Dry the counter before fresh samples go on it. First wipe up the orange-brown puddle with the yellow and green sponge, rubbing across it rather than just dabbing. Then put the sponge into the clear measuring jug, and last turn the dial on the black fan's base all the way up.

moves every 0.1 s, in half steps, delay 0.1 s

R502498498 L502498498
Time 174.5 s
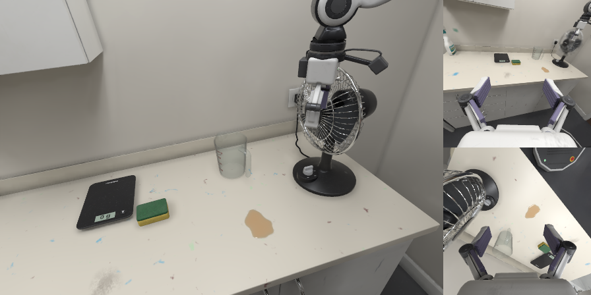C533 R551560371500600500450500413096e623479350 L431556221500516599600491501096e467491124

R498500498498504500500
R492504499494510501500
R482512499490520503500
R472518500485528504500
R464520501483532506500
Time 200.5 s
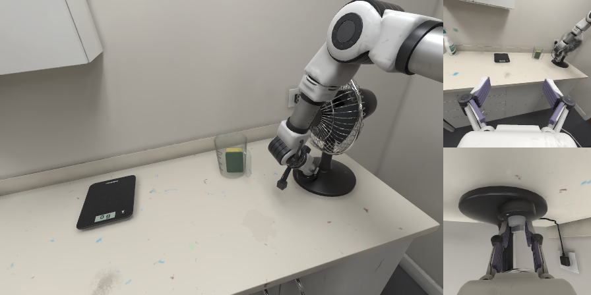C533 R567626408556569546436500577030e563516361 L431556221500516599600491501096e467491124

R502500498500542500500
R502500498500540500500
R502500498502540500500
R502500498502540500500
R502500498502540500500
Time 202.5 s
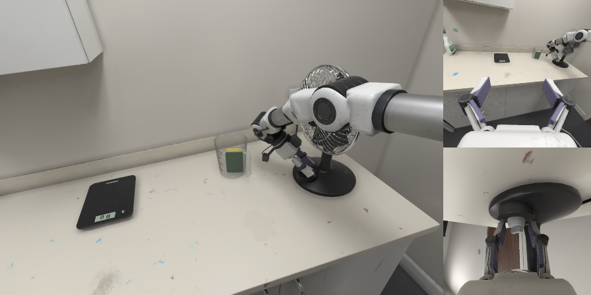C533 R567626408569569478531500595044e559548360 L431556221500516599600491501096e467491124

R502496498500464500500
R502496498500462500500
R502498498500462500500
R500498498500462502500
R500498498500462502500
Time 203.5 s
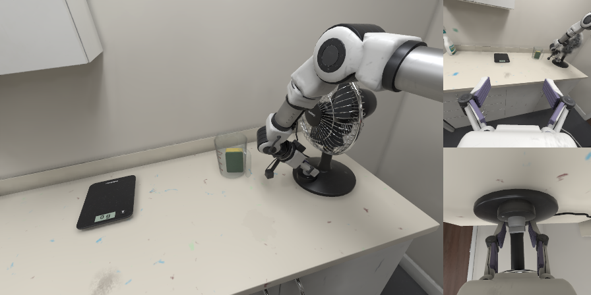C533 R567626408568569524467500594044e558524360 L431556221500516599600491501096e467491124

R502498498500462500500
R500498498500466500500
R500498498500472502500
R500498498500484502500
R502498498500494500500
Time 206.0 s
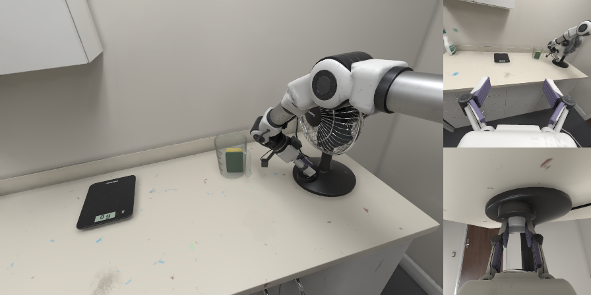C533 R567626408571570490514501599031e557536360 L431556221500516599600491501096e467491124

R504498499502532498500
R504498499502526500500
R504498499502518500500
hold
hold
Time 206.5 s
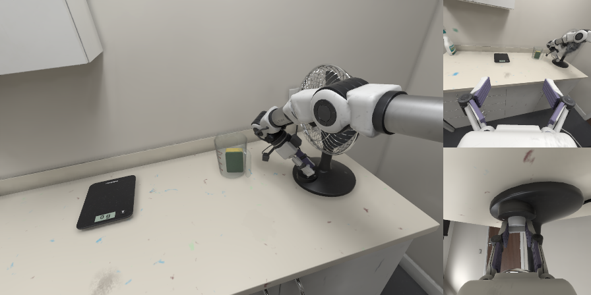C533 R567626408567569474535501594030e560549360 L431556221500516599600491501096e467491124

hold
hold
hold
hold
R502498500502502500518
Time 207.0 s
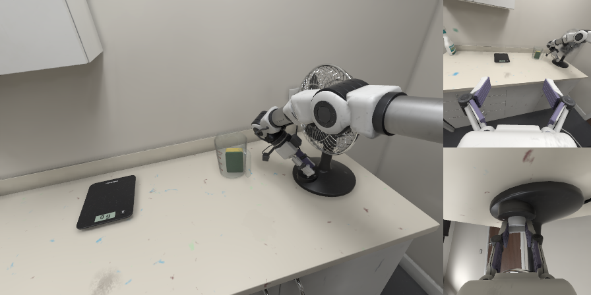C533 R567626408567569474535501594030e560549360 L431556221500516599600491501096e467491124

hold
hold
R503498496
R501494496
R486476500
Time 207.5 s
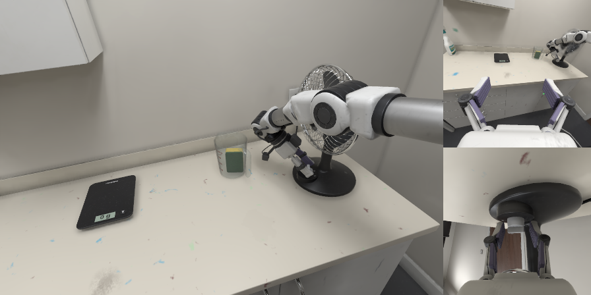C533 R567626408567570474536500593049e560550360 L431556221500516599600491501096e467491124

R469454508500498500507
R456430508500494500500
R455414502500490500514
R458402496500486500500
R463404493500486498504
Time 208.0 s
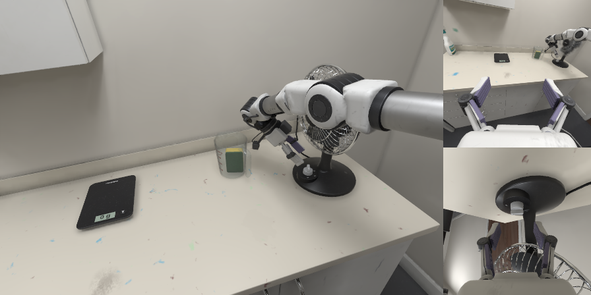C533 R557612411568570477532500595064e556546359 L431556221500516599600491501096e467491124

R471418492500488498500
R479438495500490500500
R488466496
hold
hold
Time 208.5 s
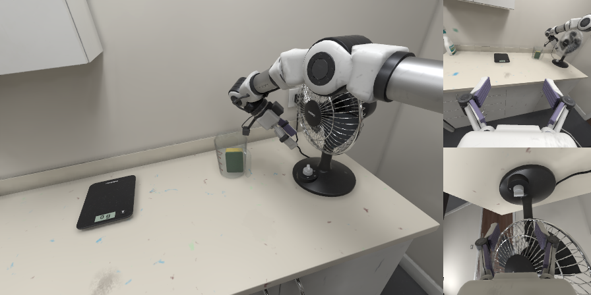C533 R551596410570570483523500597068e553528357 L431556221500516599600491501096e467491124

hold
R505498497
hold
hold
hold
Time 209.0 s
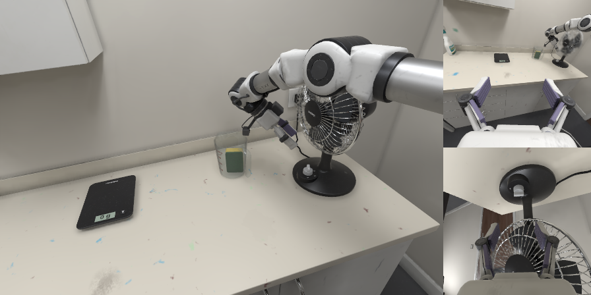C533 R551597410570570483524500597068e553528357 L431556221500516599600491501096e467491124

hold
hold
hold
hold
hold
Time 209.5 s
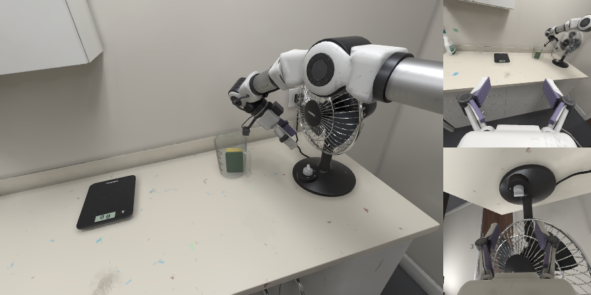C533 R551597410570570483524500597068e553528357 L431556221500516599600491501096e467491124

hold
hold
hold
hold
hold
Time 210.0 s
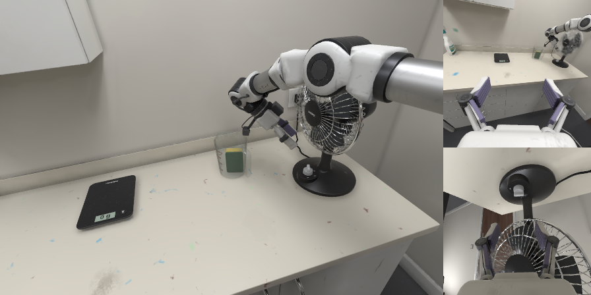C533 R551597410570570483524500597068e553528357 L431556221500516599600491501096e467491124

hold
hold
hold
hold
hold
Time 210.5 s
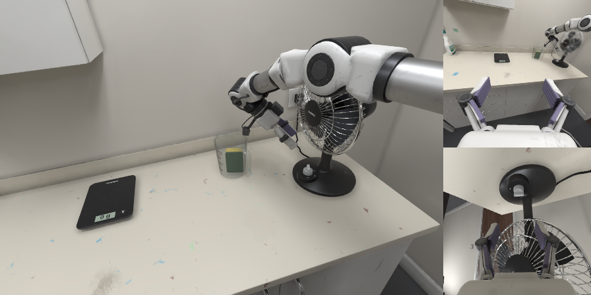C533 R551597410570570483524500597068e553528357 L431556221500516599600491501096e467491124

hold
hold
hold
hold
hold
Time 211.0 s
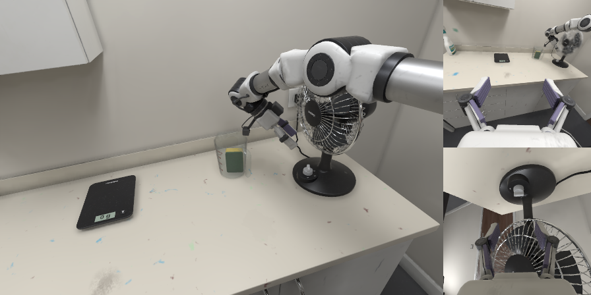C533 R551597410570570483524500597068e553528357 L431556221500516599600491501096e467491124

hold
hold
hold
hold
hold
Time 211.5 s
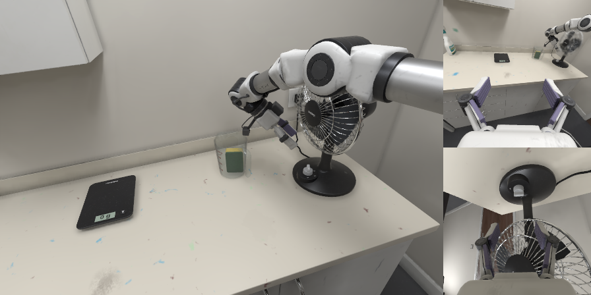C533 R551597410570570483524500597068e553528357 L431556221500516599600491501096e467491124

hold
hold
hold
hold
hold
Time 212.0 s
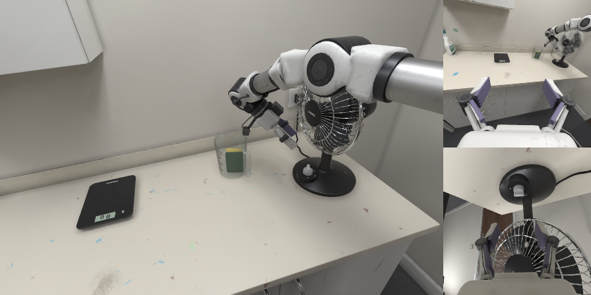C533 R551597410570570483524500597068e553528357 L431556221500516599600491501096e467491124

hold
hold
hold
hold
hold
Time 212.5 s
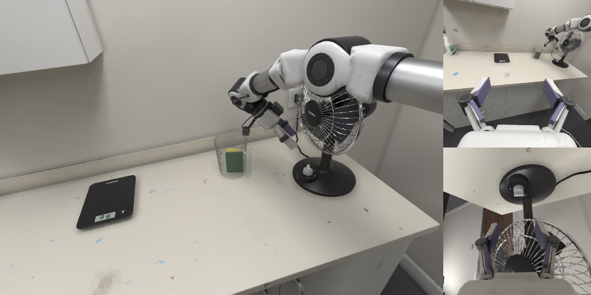C533 R551597410570570483524500597068e553528357 L431556221500516599600491501096e467491124

hold
hold
hold
hold
R486480486500500500505
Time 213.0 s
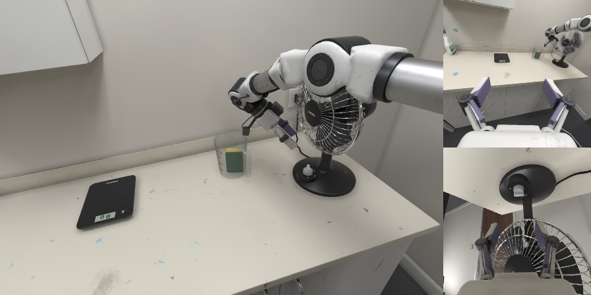C533 R551597410570570483524500597068e553528357 L431556221500516599600491501096e467491124

R465462475500500500513
R445444464
R435436458500500500503
R443442461
R458454470
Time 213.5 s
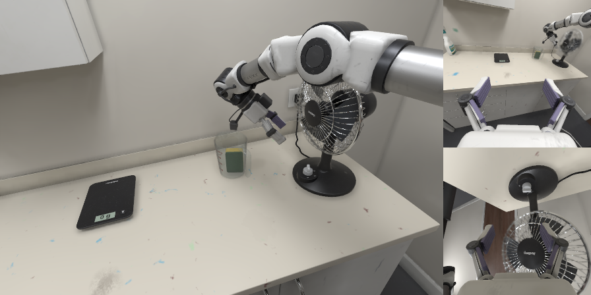C533 R539586403570570484523500597085e548522354 L431556221500516599600491501096e467491124

R479474481
hold
hold
hold
hold
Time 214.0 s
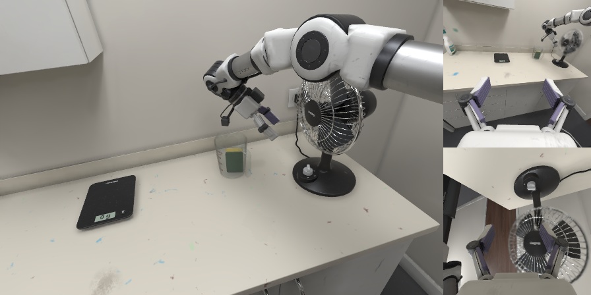C533 R535582400570570483523500597085e545519351 L431556221500516599600491501096e467491124

hold
hold
R505498495
hold
hold
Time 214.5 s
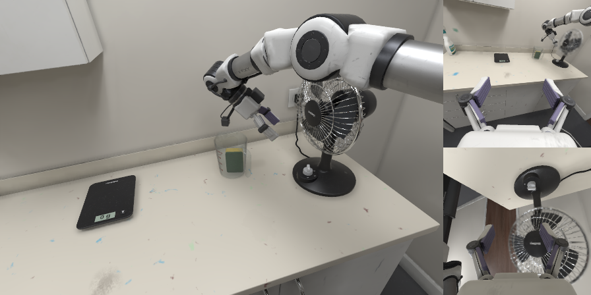C533 R535582400570570483523500597085e545519351 L431556221500516599600491501096e467491124

hold
hold
hold
hold
hold
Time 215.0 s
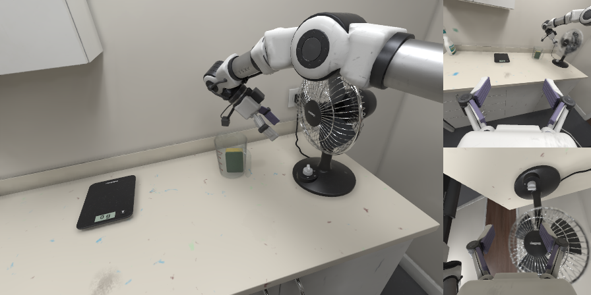C533 R535582400570570483523500597085e545519351 L431556221500516599600491501096e467491124

hold
hold
hold
hold
hold
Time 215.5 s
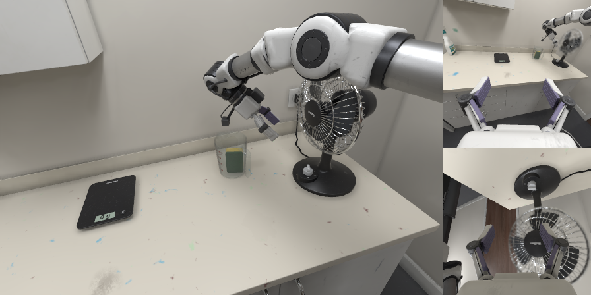C533 R535582400570570483523500597085e545519351 L431556221500516599600491501096e467491124

hold
hold
hold
hold
hold
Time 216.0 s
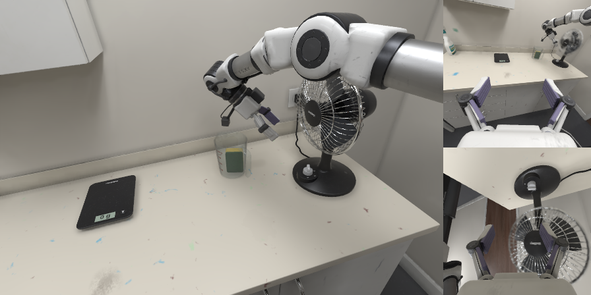C533 R535582400570570483523500597085e545519351 L431556221500516599600491501096e467491124

hold
hold
hold
hold
hold
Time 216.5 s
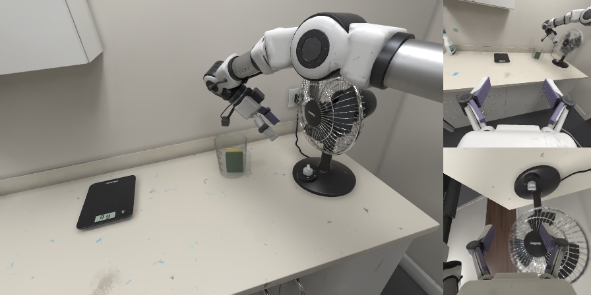C533 R535582400570570483523500597085e545519351 L431556221500516599600491501096e467491124

hold
hold
hold
hold
hold
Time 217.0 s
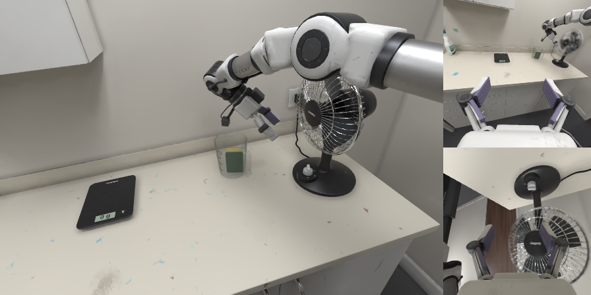C533 R535582400570570483523500597085e545519351 L431556221500516599600491501096e467491124

hold
hold
hold
hold
hold
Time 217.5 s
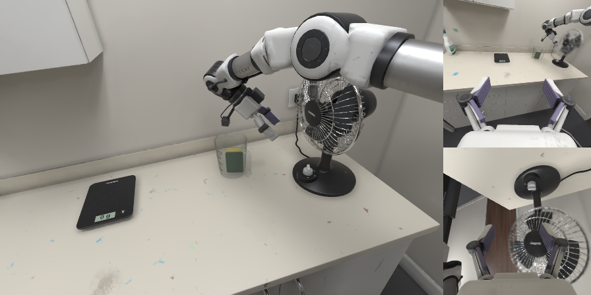C533 R535582400570570483523500597085e545519351 L431556221500516599600491501096e467491124

hold
hold
hold
hold
hold
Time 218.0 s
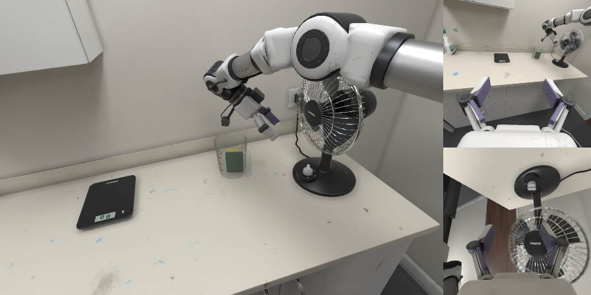C533 R535582400570570483523500597085e545519351 L431556221500516599600491501096e467491124

hold
hold
hold
hold
hold
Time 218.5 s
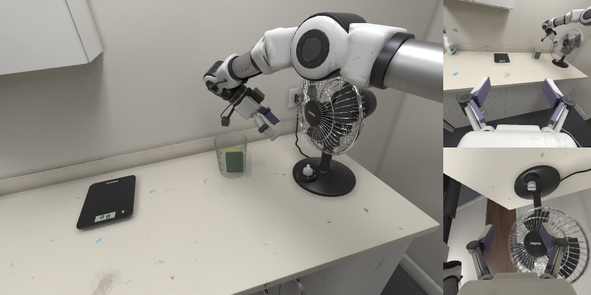C533 R535582400570570483523500597085e545519351 L431556221500516599600491501096e467491124

hold
hold
hold
hold
hold
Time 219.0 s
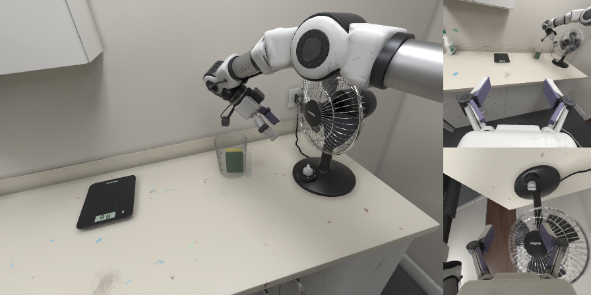C533 R535582400570570483523500597085e545519351 L431556221500516599600491501096e467491124

done
